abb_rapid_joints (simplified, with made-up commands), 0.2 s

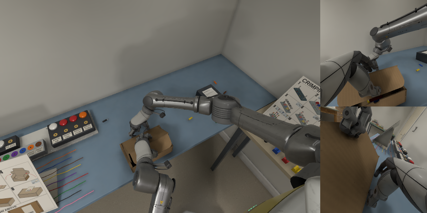R joints 58 18 -60 55 99 -59 -55, 661 13 41, -17 7 -98, 5 100 7, 27, tips 15 20 122, 17 81 123, 7 47 80, -11 43 71. L joints 2 12 -40 122 -9 -55 53, 524 13 154, 26 -50 -82, -95 1 -31, 56, tips 13 -15 133, 24 -87 136, 6 -87 135, -11 -87 131. Torso joints 894. Base. Camera 194 191 927, 52 -33 -79, -53 -85 2
T_ROB_R: MoveAbsJ [57.6,17.8,-60.4,54.7,99.1,-59.0,-54.9], v10, fine, tool0;
T_ROB_R: g_MoveTo 27.1;
T_ROB_R: Set_thumb [14.7,20.3,122.3];
T_ROB_R: Set_index [16.7,80.6,123.4];
T_ROB_R: Set_middle [6.8,46.8,80.2];
T_ROB_R: Set_ring [-10.9,43.3,71.3];
T_ROB_L: MoveAbsJ [1.7,12.4,-40.2,121.6,-8.5,-55.4,53.3], v10, fine, tool0;
T_ROB_L: g_MoveTo 55.6;
T_ROB_L: Set_thumb [12.8,-15.0,133.3];
T_ROB_L: Set_index [24.5,-86.7,135.6];
T_ROB_L: Set_middle [6.5,-86.9,135.3];
T_ROB_L: Set_ring [-11.2,-87.5,131.2];
Set_torso [893.7];
Set_base [0.0,0.0,0.0];

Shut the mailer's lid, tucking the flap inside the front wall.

T_ROB_R: MoveAbsJ [57.4,18.3,-60.4,55.4,99.1,-59.0,-54.7], v20, fine, tool0;
T_ROB_R: g_MoveTo 27.2;
T_ROB_R: Set_thumb [14.6,20.8,122.4];
T_ROB_R: Set_index [16.4,81.0,123.3];
T_ROB_R: Set_middle [6.8,46.8,80.3];
T_ROB_R: Set_ring [-10.9,43.2,70.9];
T_ROB_L: MoveAbsJ [0.3,12.0,-40.3,120.4,-11.2,-51.1,52.9], v30, fine, tool0;
T_ROB_L: g_MoveTo 50.9;
T_ROB_L: Set_thumb [13.8,-19.0,134.3];
T_ROB_L: Set_index [24.5,-83.7,135.6];
T_ROB_L: Set_middle [6.5,-83.9,135.3];
T_ROB_L: Set_ring [-11.2,-86.7,131.3];
